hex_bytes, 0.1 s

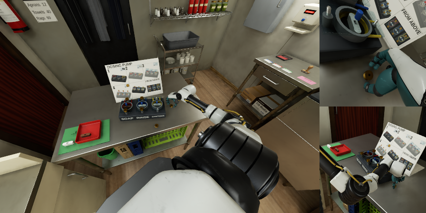R 96 656 570, 0 100 0, -76 0 65, 43, tips 15 18 124, 24 76 126, 6 76 125, -10 40 66, -21 39 59. Base. Head -40 50. Camera 682, 0 77 64, 100 0 0

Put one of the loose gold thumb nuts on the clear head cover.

80580082E8008008008E7800800800800800800800800800800800800800800800800800800800800
